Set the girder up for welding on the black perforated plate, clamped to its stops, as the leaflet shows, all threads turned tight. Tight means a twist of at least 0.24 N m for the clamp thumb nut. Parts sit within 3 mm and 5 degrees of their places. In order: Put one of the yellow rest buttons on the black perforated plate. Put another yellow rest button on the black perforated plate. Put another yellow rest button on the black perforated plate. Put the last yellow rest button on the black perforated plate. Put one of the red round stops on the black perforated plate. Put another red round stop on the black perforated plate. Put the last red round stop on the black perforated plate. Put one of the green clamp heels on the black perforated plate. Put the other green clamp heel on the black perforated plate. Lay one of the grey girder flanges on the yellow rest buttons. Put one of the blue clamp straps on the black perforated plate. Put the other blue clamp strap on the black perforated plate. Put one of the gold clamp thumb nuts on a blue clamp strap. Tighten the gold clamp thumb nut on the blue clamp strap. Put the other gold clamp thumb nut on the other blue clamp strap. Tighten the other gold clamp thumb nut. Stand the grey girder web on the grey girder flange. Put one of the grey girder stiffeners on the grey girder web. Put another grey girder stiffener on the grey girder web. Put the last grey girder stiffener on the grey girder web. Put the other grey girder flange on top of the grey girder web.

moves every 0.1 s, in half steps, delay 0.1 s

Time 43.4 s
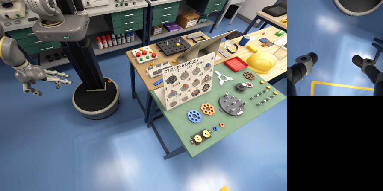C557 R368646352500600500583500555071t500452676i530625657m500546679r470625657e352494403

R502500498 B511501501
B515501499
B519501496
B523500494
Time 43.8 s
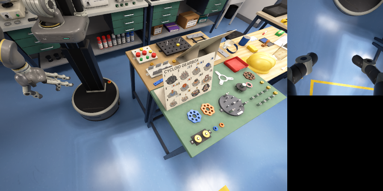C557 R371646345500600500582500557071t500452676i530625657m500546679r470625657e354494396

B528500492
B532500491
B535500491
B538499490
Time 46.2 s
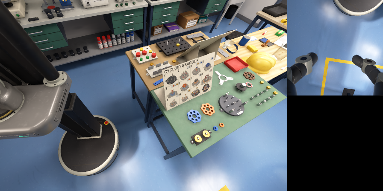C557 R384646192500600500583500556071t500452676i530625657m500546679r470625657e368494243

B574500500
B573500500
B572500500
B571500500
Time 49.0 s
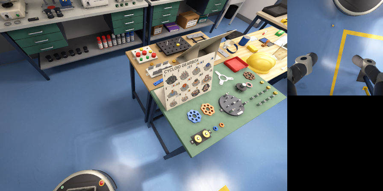C557 R397646062500600500583500556071t500452676i530625657m500546679r470625657e380494113

R500506500
R500512500e500512500
R500518500e501522504
R500524500e499528504
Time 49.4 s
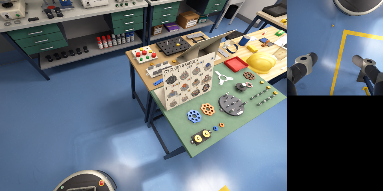C557 R397648062500600500583500556071t500452676i530625657m500546679r470625657e380495113

R500530500e500532502
R500538500e500538500
R500544500e500542498
R500548500e501544494
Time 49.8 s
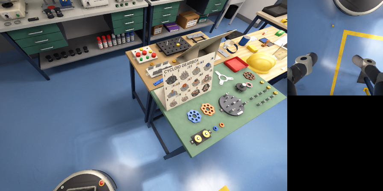C557 R397657062500600500583500556071t500452676i530625657m500546679r470625657e380505113

R500550500e500544492
R500544500e500542498
R500540500e500540502
R500542500e500542500
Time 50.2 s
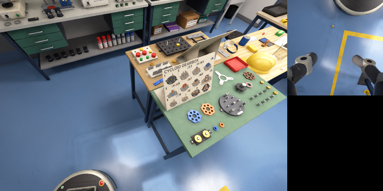C557 R397667062500600500583500556071t500452676i530625657m500546679r470625657e380514112

R500542500e500542500
R500542500e500542500
R500540500e500542500
R500538500e500540502
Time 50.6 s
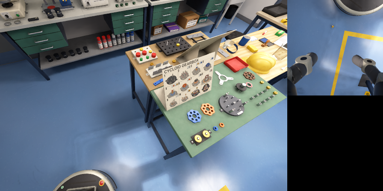C557 R397675062500600500583500556071t500452676i530625657m500546679r470625657e380521112

R500540500e500540500
R500540500e500540500
R500538500e500540502
R500542500e500542500
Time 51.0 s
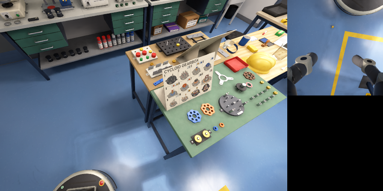C557 R397685062500600500583500556071t500452676i530625657m500546679r470625657e380532112

R500542500e500542500
R500540500e500540502
R500542500e500540500
R500542500e500542500
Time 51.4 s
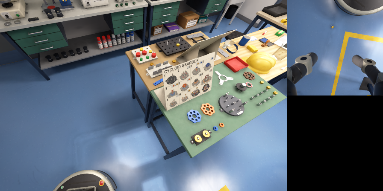C557 R397695062500600500583500556071t500452676i530625657m500546679r470625657e380542112

R500542500e500542500
R500540500e500542500
R500540500e500540500
R500538500e500540502
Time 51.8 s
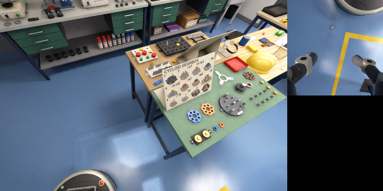C557 R397704062500600500583500556071t500452676i530625657m500546679r470625657e380551112

R500542500e500542500
R500542502e500542500
R500542500e500542500
R500542500e500542500
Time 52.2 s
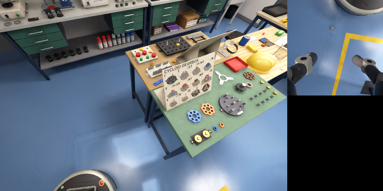C557 R397713062500600500583500556071t500452676i530625657m500546679r470625657e380560112

R500542500e500542500
R500542500e500542500
R500540500e500542500
R500540500e500540502
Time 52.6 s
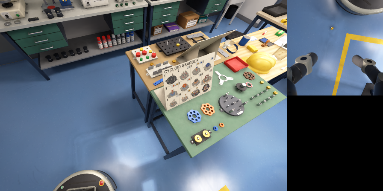C557 R397722062500600500583500556071t500452676i530625657m500546679r470625657e380569112

R500540500e500542500
R500542500e500542500
R498540500e500542500
R500540500e500540500
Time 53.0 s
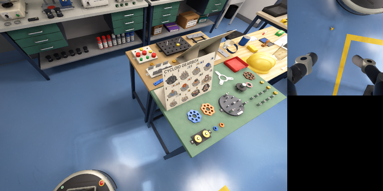C557 R397730062500600500583500556071t500452676i530625657m500546679r470625657e380576112

R500540500e500540500
R500540500e500540500
R500538500e500538502
R500534500e499538504
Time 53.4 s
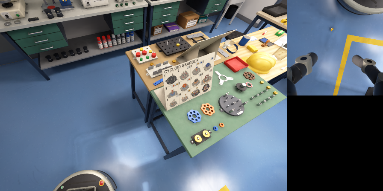C557 R397740062500600500583500556071t500452676i530625657m500546679r470625657e380587112

R500530500e500536508
R500524500e500528508
R500516500e498518502
R500510500e500510500
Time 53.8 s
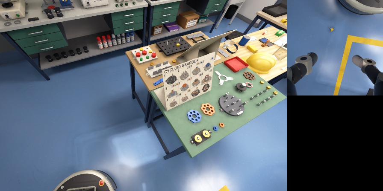C557 R397745062500600500583500556071t500452676i530625657m500546679r470625657e380593113

hold
hold
hold
R500504500
R500510500e500508498
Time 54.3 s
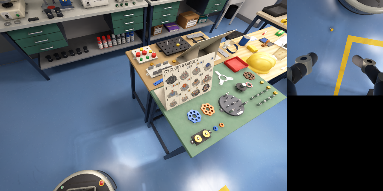C557 R397746062500600500583500556071t500452676i530625657m500546679r470625657e380594113

R500518500e500518500
R500524502e500526502
R500532500e500532502
R500540500e500540500
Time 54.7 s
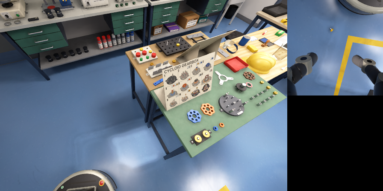C557 R397750062500600500583500556071t500452676i530625657m500546679r470625657e380599113

R500546500e499544496
R500552500e500546492
R500550500e501546494
R500546500e500544498
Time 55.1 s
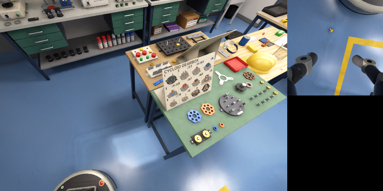C557 R397761062500600500583500556071t500452676i530625657m500546679r470625657e380609112

R500540500e500542500
R500542500e500540500
R500538500e500540502
R500540500e500540502
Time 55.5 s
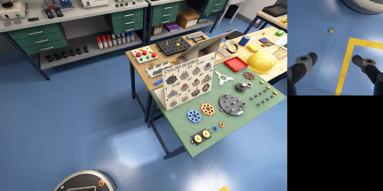C557 R397770062500600500583500556071t500452676i530625657m500546679r470625657e380618112

R500542500e500542500
R500542500e500542500
R500542500e500542500
R500540500e500542502
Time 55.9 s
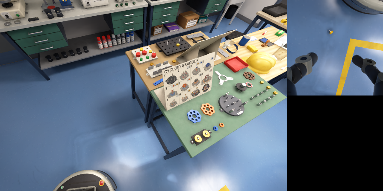C557 R397779062500600500583500556071t500452676i530625657m500546679r470625657e380628112

R500542500e500542500
R500540500e500540500
R500542500e500540498
R500540500e500540500
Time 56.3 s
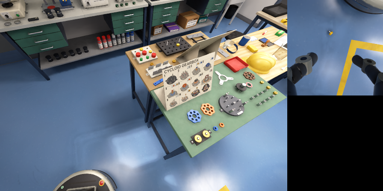C557 R397789062500600500583500556071t500452676i530625657m500546679r470625657e380637112

R500542500e500542500
R500542500e500542500
R500538500e500540502
R500538500e500538502
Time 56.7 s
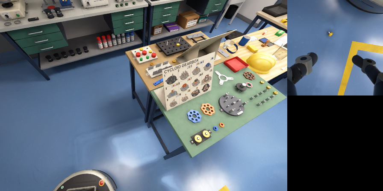C557 R397798062500600500583500556071t500452676i530625657m500546679r470625657e380646112

R500538500e500540500
R500542500e500542498
R500542500e500542500
R500542500e500542500
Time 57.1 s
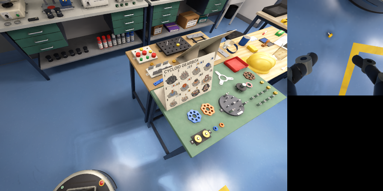C557 R397807062500600500583500556071t500452676i530625657m500546679r470625657e380655112

R500538500e500540502
R500540500e500540500
R500540500e500540500
R500534500e499538504
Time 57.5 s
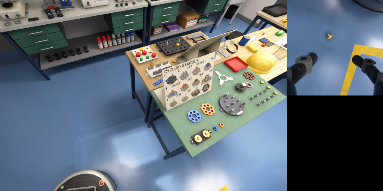C557 R397816062500600500583500556071t500452676i530625657m500546679r470625657e380664112

R500526500e498532511
R500518500e500522508
hold
hold
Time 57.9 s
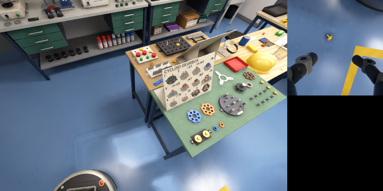C557 R397821062500600500583500556071t500452676i530625657m500546679r470625657e380669113

hold
hold
R500502500
hold
R500508500498510498500t500508500m500491500
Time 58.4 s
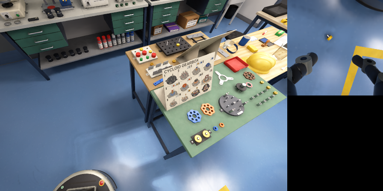C557 R397821062500600500583500556071t500452676i530625657m500546679r470625657e380669113

R501518496493530497500t500512500m500488500
R505532493489548494500t500512500m500488500
R506540491485564495500t500502499m500497499
R506544491481570496500t500506499i500497503m500490498r500497503
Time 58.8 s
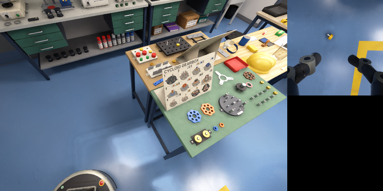C557 R398826061502600494595500531049t500462676i530625657m500534679r470625657e384670110

R507540493482564500500t500501500i500499500m500498500r500499500
R505534493484554501500t500506499i500498502m500492498r500498502
R505532493486550501500t500502500i500501499m500501500r500501499
R505532493486548503500t500503499m500495499
